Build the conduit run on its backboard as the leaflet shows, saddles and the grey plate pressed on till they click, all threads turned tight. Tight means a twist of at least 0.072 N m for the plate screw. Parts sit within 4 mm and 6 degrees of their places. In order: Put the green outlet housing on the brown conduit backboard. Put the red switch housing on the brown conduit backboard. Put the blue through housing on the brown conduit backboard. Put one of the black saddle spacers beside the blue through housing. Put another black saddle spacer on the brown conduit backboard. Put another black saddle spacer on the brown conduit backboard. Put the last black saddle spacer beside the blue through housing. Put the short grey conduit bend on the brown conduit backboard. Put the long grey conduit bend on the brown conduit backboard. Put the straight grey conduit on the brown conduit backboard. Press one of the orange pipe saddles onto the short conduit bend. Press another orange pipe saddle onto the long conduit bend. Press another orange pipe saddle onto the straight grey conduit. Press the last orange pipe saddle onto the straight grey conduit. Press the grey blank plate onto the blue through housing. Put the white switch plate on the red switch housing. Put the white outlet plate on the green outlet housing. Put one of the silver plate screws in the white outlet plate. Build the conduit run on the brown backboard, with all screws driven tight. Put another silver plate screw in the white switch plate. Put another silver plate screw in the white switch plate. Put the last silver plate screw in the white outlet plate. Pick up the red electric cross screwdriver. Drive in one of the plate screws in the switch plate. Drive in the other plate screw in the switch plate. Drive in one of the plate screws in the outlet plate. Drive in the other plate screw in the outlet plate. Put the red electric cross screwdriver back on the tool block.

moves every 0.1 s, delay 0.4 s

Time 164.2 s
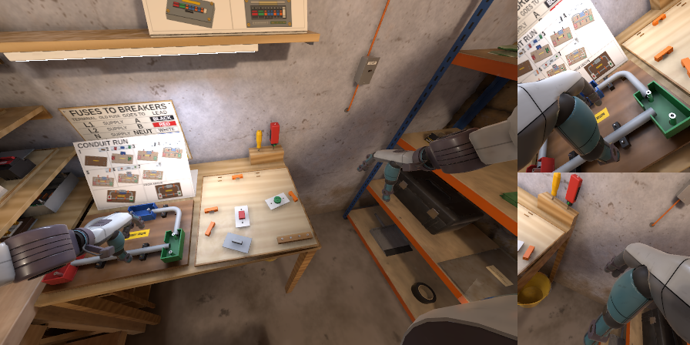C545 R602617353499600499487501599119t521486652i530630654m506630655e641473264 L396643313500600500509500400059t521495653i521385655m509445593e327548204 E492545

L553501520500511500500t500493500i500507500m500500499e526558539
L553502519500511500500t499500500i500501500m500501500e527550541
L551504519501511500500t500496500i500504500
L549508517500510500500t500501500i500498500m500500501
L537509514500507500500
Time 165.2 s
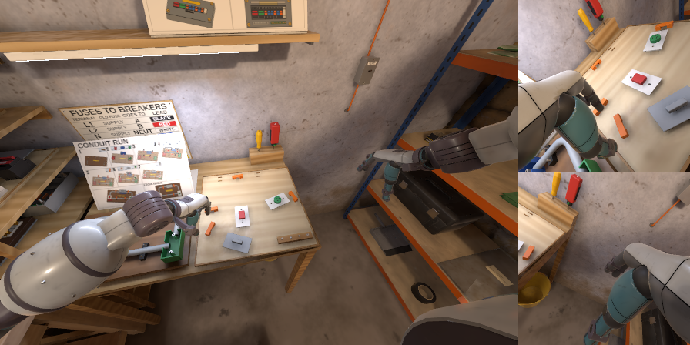C545 R602618353500600499487501599119t521486652i530630654m506630655e641473264 L446646331499600500473499404041t521484653i521400655m509446593e350611236 E492545

hold
L500508501
L499515500
L499521499
L499521499
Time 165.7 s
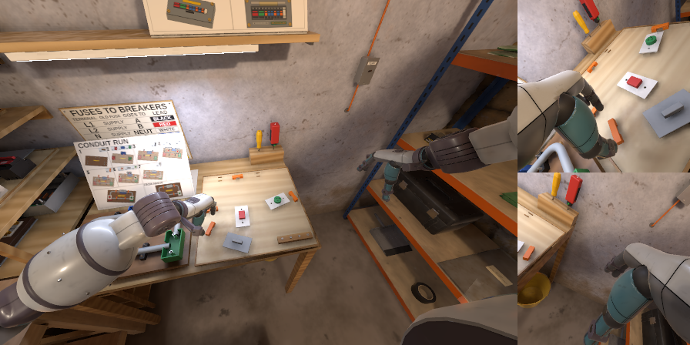C545 R602617353500600499487501599119t521486652i530630654m506630655e641473265 L449648332500600500472500404042t521485653i521399655m509446593e352613237 E492545

L500520500500500500500
L500516500
L500509500
hold
hold
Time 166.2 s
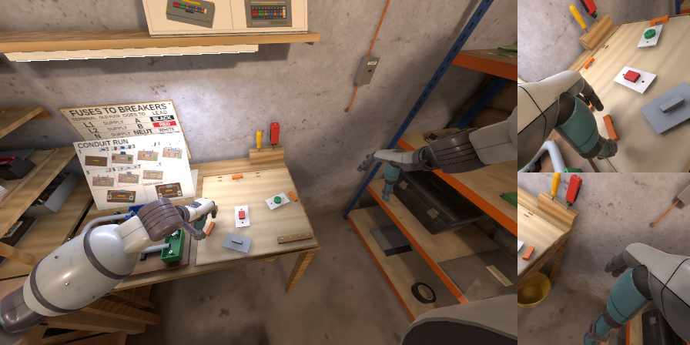C545 R602617353499600499487501599119t521486652i530630654m506630655e641473265 L449655332500600500472500404042t521485653i521399655m509446593e353615234 E492545

L500500500
hold
Lt500497500i500503500
Lt500493500i500507500
Lt500490500i500510500
Lt500489500i501511500
Lt500496499i500505499m500500499
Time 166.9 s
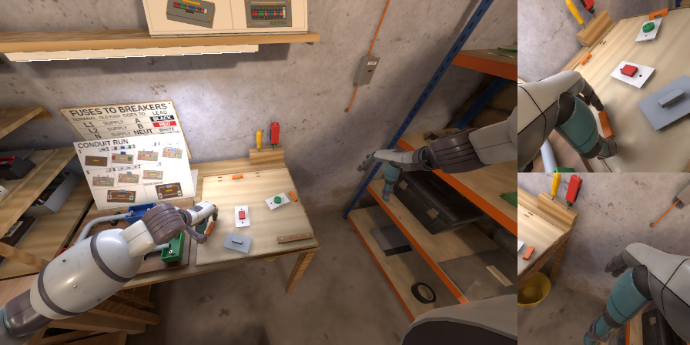C545 R602617353499600499487501599119t521486652i530630654m506630655e641473265 L449660332500600500472500404042t521485653i521399655m509446593e353616233 E492545

Lt501485497i502516497m500500496
Lt503474494i504527494
Lt503470493i505528493m500500496
Lt503469493i505531492m500500496
Lm500500496
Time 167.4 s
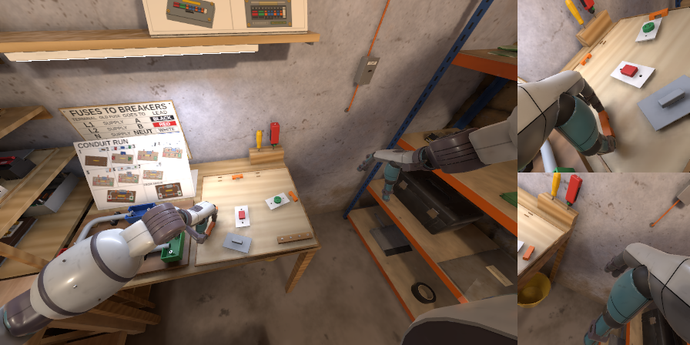C545 R602618353499600499487501599119t521486652i530630654m506630655e641473265 L449660332500600500472500404032t521478654i521406655m509446593e353616233 E492545

Lm500500496
Lm500500496
hold
L500498500m500500496
L500490500
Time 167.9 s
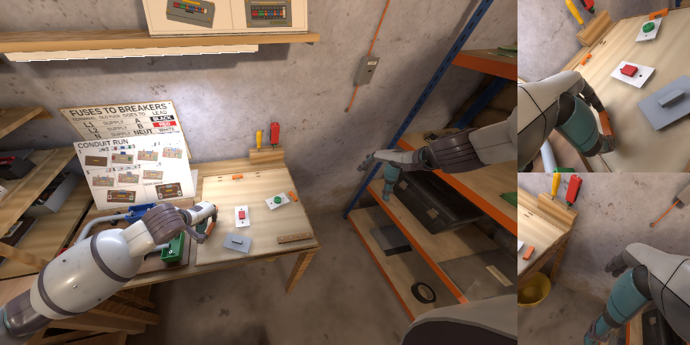C545 R602618353499600499487501599119t521486652i530630654m506630655e641473265 L449660332500600500472500404030t522477653i522408655m509445586e353616233 E492545

L498480501500499500500
L487473505500496500500m500499498
L474473509500492500500e487482503
L461480514500489500500e484478497
L453487517500487500500
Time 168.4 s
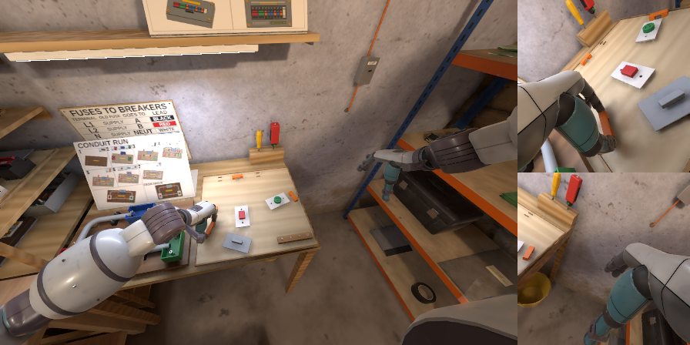C545 R602618353499600499487501599119t521486652i530630654m506630655e641473265 L449658332500600500472500404030t522477653i522408654m509445581e353616233 E492545

L449493519500486500500
L448497518499486500500
L448499519500486501500
L449499519500486501500
L451501518500486501500
